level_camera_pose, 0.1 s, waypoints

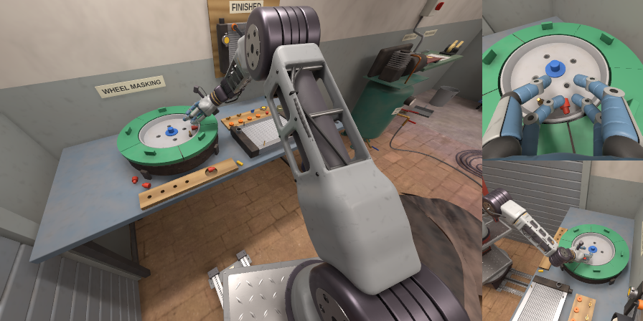R -238 404 662, -81 58 -1, -1 1 100, 34, tips 18 -25 147, 18 25 147, -18 23 148, -18 -4 144. Base. Camera 551, 0 72 69, 100 0 0
R441601415419558499499501600034t500500500i500500500m500500500r500500500 B500500500

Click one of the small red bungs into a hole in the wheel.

R438603417419558507509501600033m500499499
